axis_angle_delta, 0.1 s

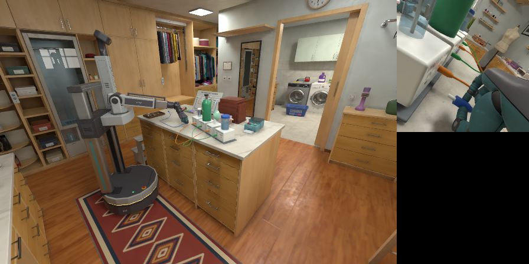R 699 -35 911, 21 -15 -96, 34 -91 22, 0, tips 18 37 103, 19 60 105, 7 32 70, -8 29 64, -17 31 56. Base. Camera 686 -1610 1475, 7 92 -39, 100 -9 -3

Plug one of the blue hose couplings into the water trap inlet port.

position: 0.7 0.2 0.1; rotation: -0.99 -0.01 -0.12 4.1; thumb: 0.1 1.0 -0.6; index: 0.2 -1.3 -0.8; middle: 0.0 0.0 0.0; ring: 0.0 0.0 -0.1; little: 0.0 0.0 0.0
base: 0.0 0.0 0.0
